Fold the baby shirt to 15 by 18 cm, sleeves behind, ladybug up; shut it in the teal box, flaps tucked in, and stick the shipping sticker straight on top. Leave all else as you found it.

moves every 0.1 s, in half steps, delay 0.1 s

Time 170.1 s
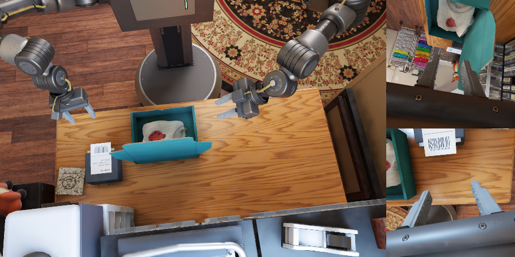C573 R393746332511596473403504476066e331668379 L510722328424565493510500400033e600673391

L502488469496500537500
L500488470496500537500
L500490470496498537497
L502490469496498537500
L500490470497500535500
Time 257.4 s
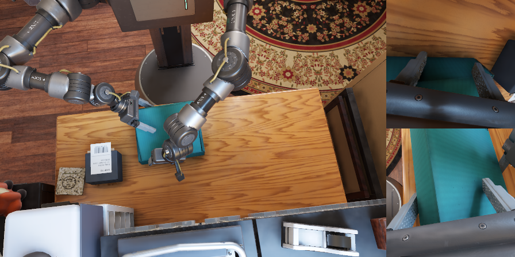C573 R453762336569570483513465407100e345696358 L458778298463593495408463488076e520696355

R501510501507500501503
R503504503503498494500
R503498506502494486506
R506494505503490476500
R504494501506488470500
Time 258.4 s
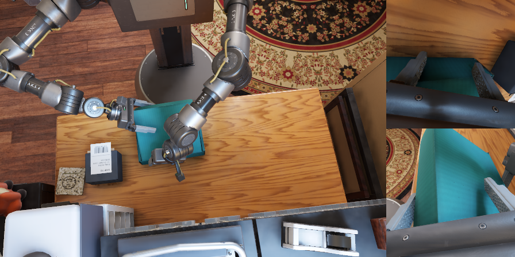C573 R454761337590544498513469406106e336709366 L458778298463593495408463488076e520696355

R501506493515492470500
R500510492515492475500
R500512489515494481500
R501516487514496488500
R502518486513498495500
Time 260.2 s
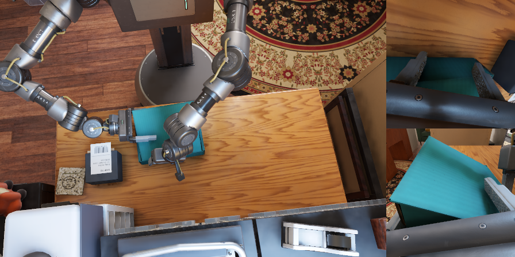C573 R454763332598518509514478403106e339721366 L458778298463593495408463488076e520696355

R499516501
R499516501512502505500
R500516503512502505500
R499514501513502504500
R499514501513502504500
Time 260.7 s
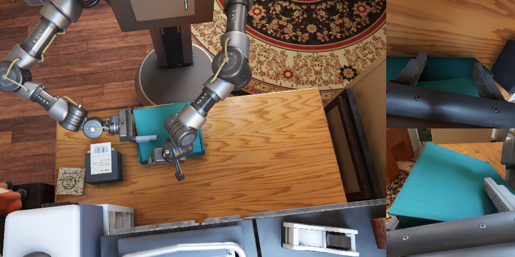C573 R454764332598519510514481403106e339722366 L458778298463593495408463488076e520696355

R500512500512502505500
R500512500512502505500
R500512500512502505500
R500512500510502504500
R500510500510500504500
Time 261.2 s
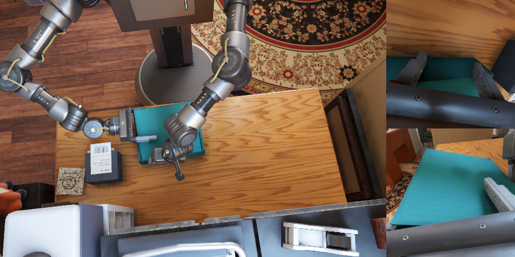C573 R454765333597519511514487402106e339722366 L458778298463593495408463488076e520696355

R500510500510500504500
hold
hold
R499510504
R500510508504502504500
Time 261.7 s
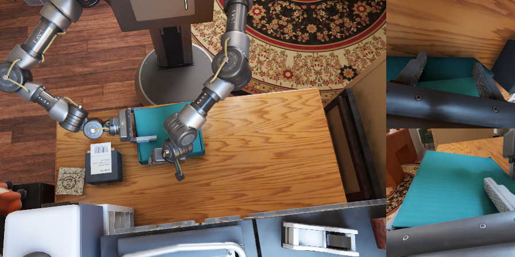C573 R454765333597519512514489402106e339722366 L458778298463593495408463488076e520696355

R498508514
R498506517
R498506520
R499506518
R500508514509498503500
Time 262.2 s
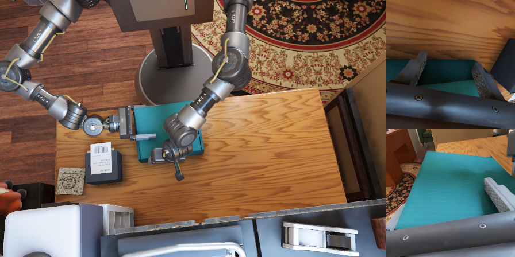C573 R453766336597520511513489402106e338722367 L458779298463593495408463489076e520696355

R500510508514498502500
R499514507517500505500
R500516506517500505500
R502518504520500505500
R500520503520500505500
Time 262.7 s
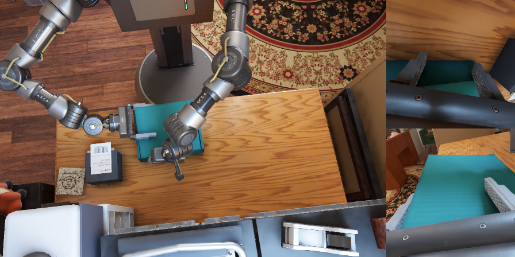C573 R453766337597519512514495401107e338723367 L458778299463593495408463489076e520696355

R500522503521500506500
R501522501520500508500
R501524501522500509500
hold
hold
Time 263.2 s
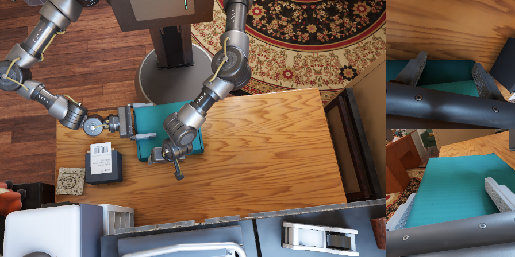C573 R453766337598518513514498401108e338724367 L458778299463593495408463489076e520696355

hold
R500520503516500509500
R502518504513500509500
R502514504509500508500
R503512503506500508500 L504502507500500500497
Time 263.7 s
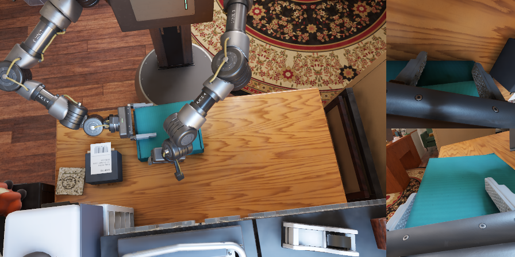C573 R453766337598518513513498401108e338724368 L458779298463593495408463489076e520696355

R503508503503500506500 L506490505
R503508503500500506500 L507476504
L509460503503500500497
L512448505
L514444505500500500497
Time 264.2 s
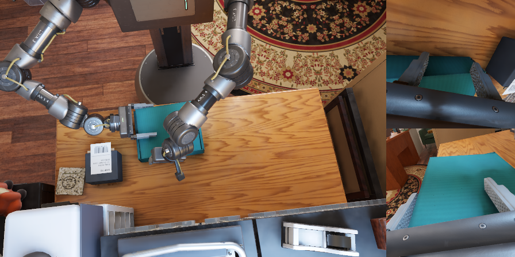C573 R454766337597520512513496401106e338723368 L459772298463593496408463488070e521693355

L516452509
L519462518500500500497
L519470529
L524474547500498500497
L528476564
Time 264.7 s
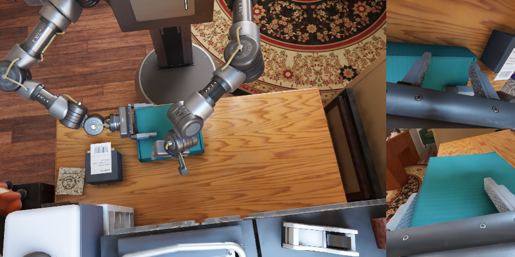C573 R454766337597520512514496401106e338723367 L463760301463593495408463489061e528684356

L530478580501500501497e562484506
L527484585503500500500
L521488583501500499497
L514494579
L510502577501500501497
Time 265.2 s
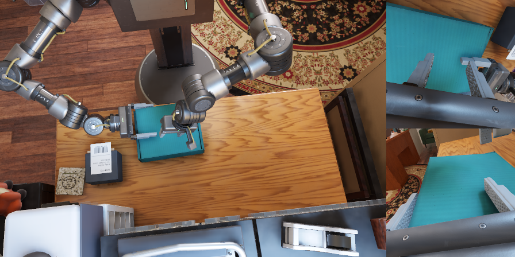C573 R454766337597520513514496401106e338723367 L469755320463593494408463488055e546678358

L505510576
L501516575501500501497
L498520572501500499500
L496520560501500499497
L497520547
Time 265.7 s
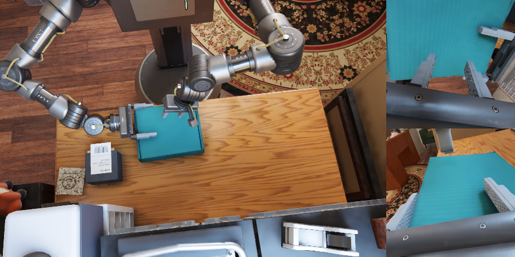C573 R454766337597520513514496401106e338723367 L470757339463593494408463488046e554680360

L500518530500500500497
L501518517
L499516510500500500497
L499516507
L500514506500500500497
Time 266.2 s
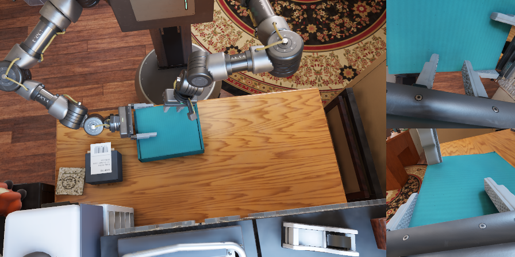C573 R454766337597520513514496401106e338723367 L469762345463593494408463488040e554683359

R500504503 L500514506
R500500506 L502510504500500500497
R500494508
R499486510503500500503 L500502503500500500497
R496484510
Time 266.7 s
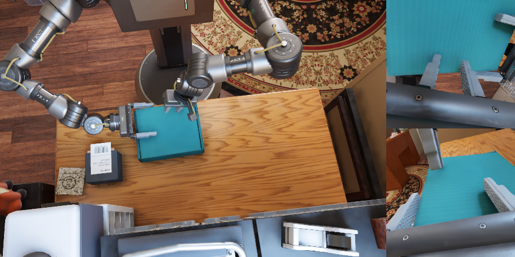C573 R453766338597521513513497401105e337722368 L469764345463593495408463487031e554685359

R495482509500500500500 L500500503500500500497
R490482507 L500502503
R480480506 L500508503500500500497
R470478505 L500516506e497514497
R456474503 L500518506500500500497e497514497
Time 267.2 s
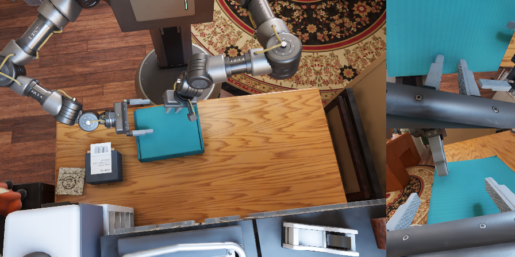C573 R450760339597520513513498401108e334720370 L469765345463593495408463487025e554685359

R445474500 L502518504e500516497
R442480501 L500516503500500500497
R445484500501500499497 L502514504
R450490500511508494500 L500514506500500500497
R455492499521518489500 L500512506
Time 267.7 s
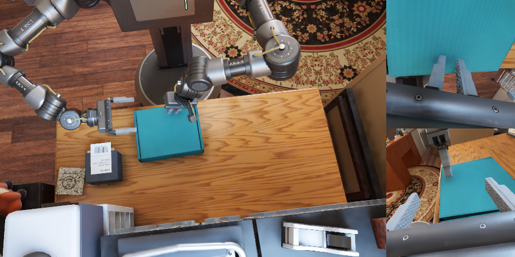C573 R436754338597519512513499401108e326714378 L469768345463593495408463487015e554687358

R458494501526522486497 L499510504500500500497
R459496500528522485500 L500508503
R462496500528522485497 L500506503500500500497
R462498500529522486500 L500506503
R463498501528522485497 L500504503500500500497
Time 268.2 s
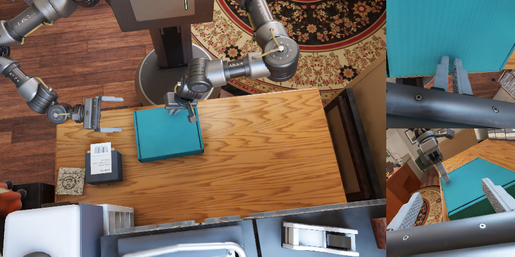C573 R425753338600506496495523403099e318717390 L469770345463593495408463487009e554689358

R466498501526522486500 L500504503
R479498502515514492497 L500502503499500501497
hold
R503500503500500500497
hold
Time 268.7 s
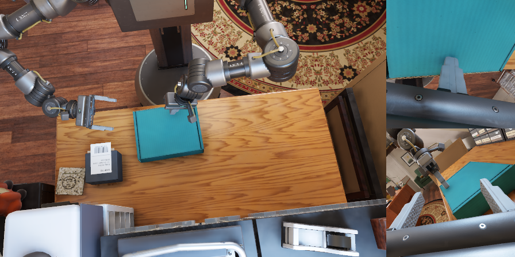C573 R419752338599501484485538409090e314717398 L469770345463593495408462488000e554689358

R502502504500500500497
hold
R500502503500500500497
hold
R499500501501500499497
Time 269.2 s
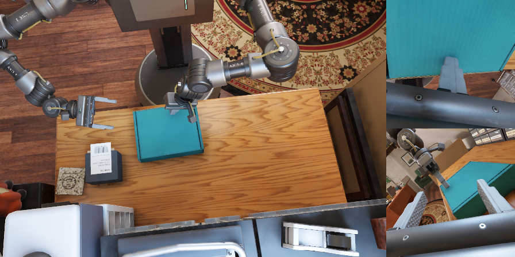C573 R419752338599501484485538409084e314718398 L469770345463593495408462488000e554689358

R489500498510506493500
R476502491519514488497
R470504488524518486500
R470502488526520486497
R473504488528518485500
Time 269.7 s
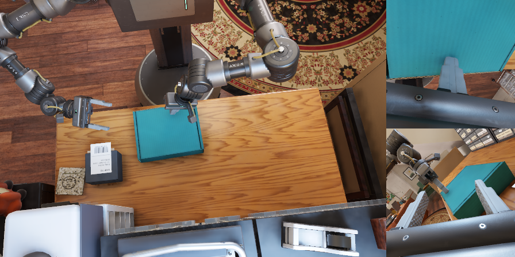C573 R414753335597495475481552417075e313718401 L469770345463593495408462488000e554689358

R473506488526518484497
R474506487525518485500
R476508488525520485497
R478508488525520485500e505510491
R480510489526518486497
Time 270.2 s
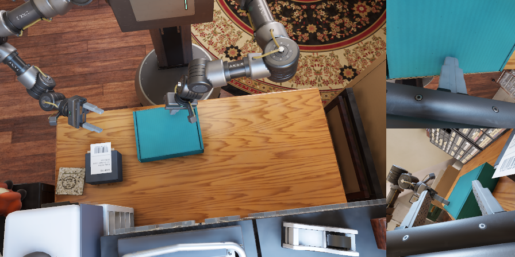C573 R407754331590490457477573436069e312720405 L469770345463593495408462488000e554689358

R481508488526518486500
R483510489525518485497
R484510491525518485500
R485514489525518485497
R485514489526518486500
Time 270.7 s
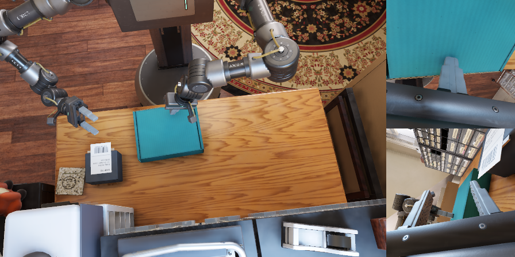C573 R401756328580491441479589459060e312720407 L469771345463593495408462488000e554689358

R488514489526518486497
R490514490525518485500
R491516492525518485497 L500496503
R493516490528520485500 L500492503
R495514490528520485497 L500488503
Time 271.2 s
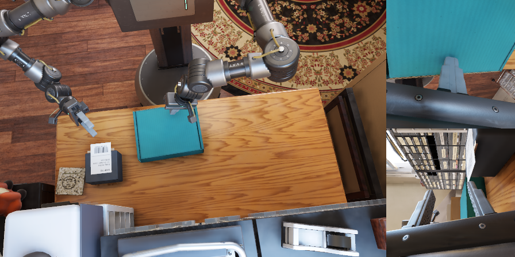C573 R398760324568497427487598484054e312722408 L469770345463593495408462488000e554689358

R497516492525518485500 L501486501
R497516492524516486497 L500486500
R500516494515510492500 L500490500500498500500
R503516494506504497497 L500494503
R505518494
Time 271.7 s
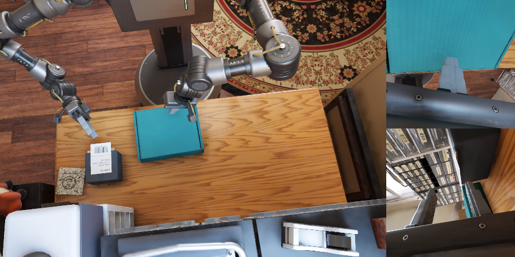C573 R397764321558506419497600505045e313724407 L469767345463593495408462487000e554687358

R508518494499500501497
R511520494
R510520495500500500497
R507512498500500500500
R504506501500500500497
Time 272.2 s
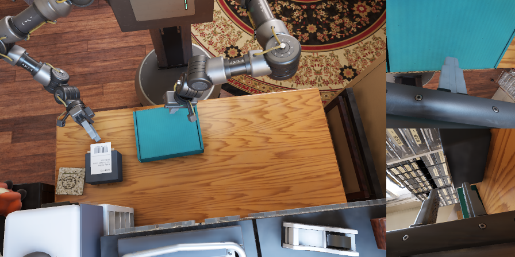C573 R399768319558505419497600505039e315728404 L469766345463593495408462487000e554687358

hold
R502502504500500500497
hold
R502500504499500501497
L500500503
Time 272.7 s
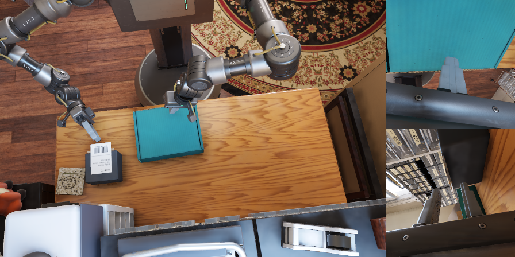C573 R399769319558505419497600505030e315728404 L469766345463593495408462487000e554687358

R500502503500500500497
R506502497500500500495
R514502485
R519500480
R519500480e519512465
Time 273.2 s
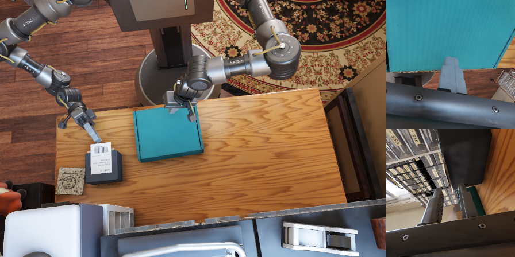C573 R401769317558505419497600504025e316729403 L469766345463593495408462487000e554687358

R516500482
R514502485
R510502490500500500497
R507500496
R506500500
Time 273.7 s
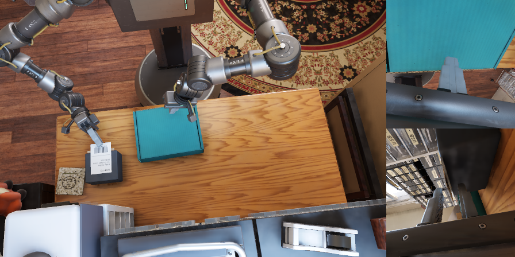C573 R404769312558505419497600504025e318731398 L469766345463593495408462487000e554687358

hold
hold
R500500503500500500495
hold
R500500503500500500495
